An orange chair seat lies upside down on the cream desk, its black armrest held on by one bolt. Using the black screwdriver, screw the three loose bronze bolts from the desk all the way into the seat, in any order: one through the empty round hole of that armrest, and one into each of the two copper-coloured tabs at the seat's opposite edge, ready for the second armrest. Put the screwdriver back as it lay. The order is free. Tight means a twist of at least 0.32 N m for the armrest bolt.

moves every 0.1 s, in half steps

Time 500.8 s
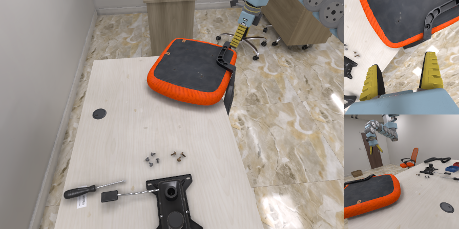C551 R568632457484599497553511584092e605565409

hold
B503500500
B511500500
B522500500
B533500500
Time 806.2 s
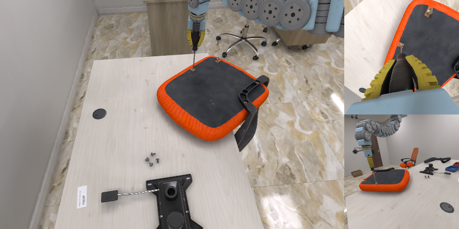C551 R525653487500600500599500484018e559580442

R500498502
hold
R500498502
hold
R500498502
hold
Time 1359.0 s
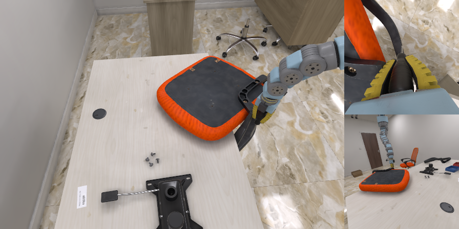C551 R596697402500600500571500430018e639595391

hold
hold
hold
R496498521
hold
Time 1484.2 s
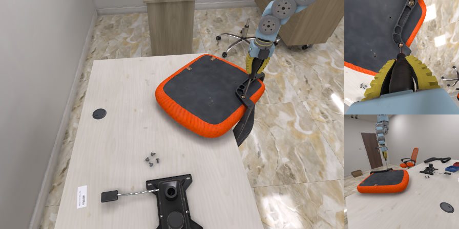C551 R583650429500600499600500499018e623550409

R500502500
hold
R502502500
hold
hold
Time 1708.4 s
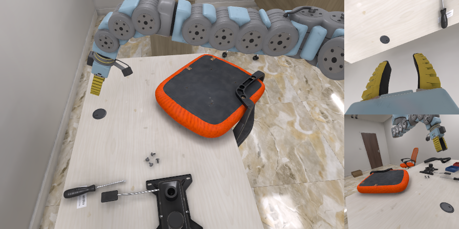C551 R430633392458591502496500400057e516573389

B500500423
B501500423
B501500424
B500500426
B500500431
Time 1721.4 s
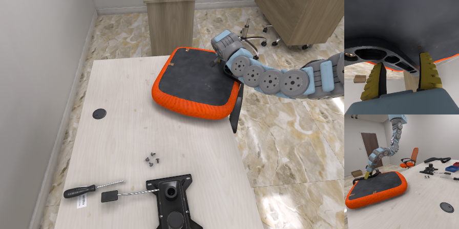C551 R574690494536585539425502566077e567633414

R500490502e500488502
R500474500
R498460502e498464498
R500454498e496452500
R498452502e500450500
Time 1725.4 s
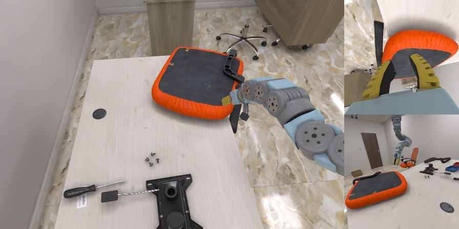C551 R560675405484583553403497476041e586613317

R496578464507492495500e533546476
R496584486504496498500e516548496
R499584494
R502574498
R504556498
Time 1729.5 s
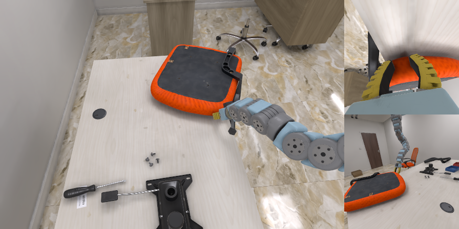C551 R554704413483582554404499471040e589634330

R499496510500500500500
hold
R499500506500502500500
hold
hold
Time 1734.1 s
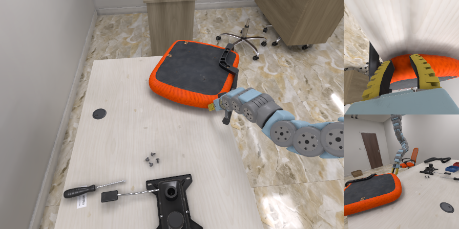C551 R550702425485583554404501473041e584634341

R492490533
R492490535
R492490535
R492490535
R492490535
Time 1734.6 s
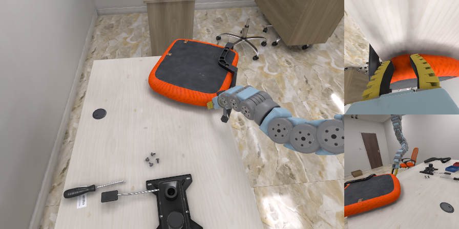C551 R549702428485583554404501473041e583634344

R493492529
R496492521
R496494519
R496498519
R496500519
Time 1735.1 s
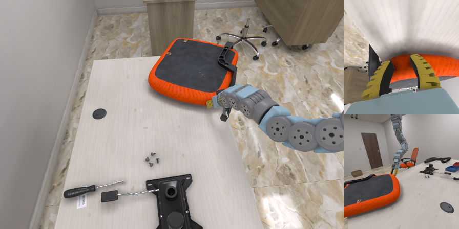C551 R549702430485582555404501473042e583635345

R496504517
R497506512
R499508510
R499508508
hold
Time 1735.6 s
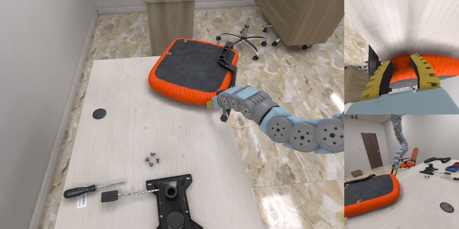C551 R549702430485581556404500473041e583635344

hold
R505504493
R511500477500500498538
R514492462
R510480465
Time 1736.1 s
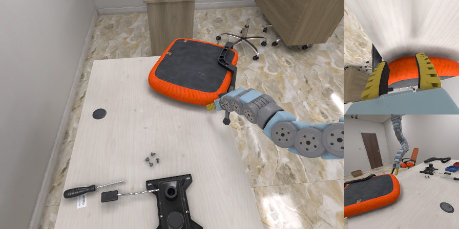C551 R551701425485582556404501473063e585634339

R505454477
R504428481500500500500
R504414485
R506412485
R502412486
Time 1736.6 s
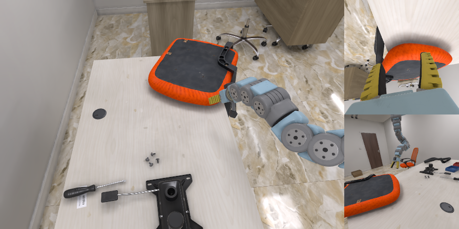C551 R553679419484582556404500473080e585626331

R503410488
R503408490
R503414490
R501444492
R500478498
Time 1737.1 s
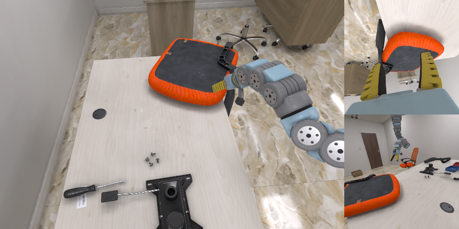C551 R553659416485582556404500473080e586617328

R500492498
R502490498
R502490498
R500490500
R500490500
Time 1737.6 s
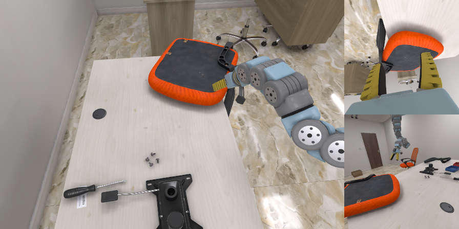C551 R554656415485582556404501473080e585617328

R500490500500502502500e487486493
R498488502e463462480
R496490502e445440474
R498492500e443426474
R500496496502500498500e454434481
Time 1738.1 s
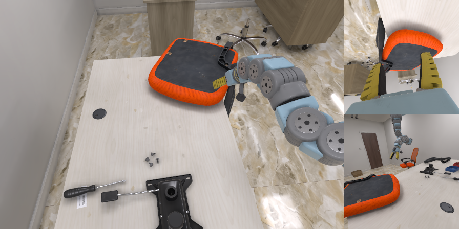C551 R553654416485582556403500474080e575605324

Re475462491
hold
hold
hold
hold
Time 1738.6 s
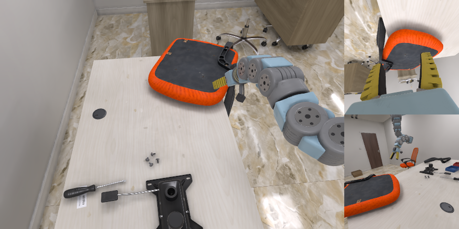C551 R553654415486581556403501474080e572600322

hold
hold
hold
hold
hold
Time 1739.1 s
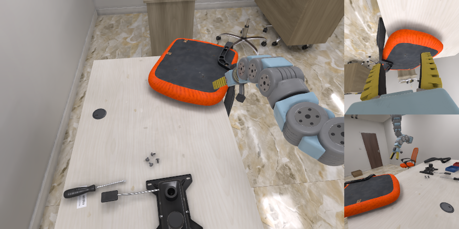C551 R553654415486581556403501474080e572600322

done
